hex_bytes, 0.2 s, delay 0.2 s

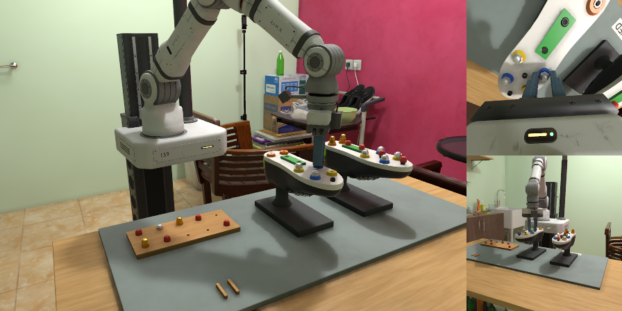R 198 262 802, 0 100 1, 35 -1 94, 22. Base. Camera 445, -1 30 95, 100 2 0

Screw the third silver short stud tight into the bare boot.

8067FD7F88037F62EFCBA800800800
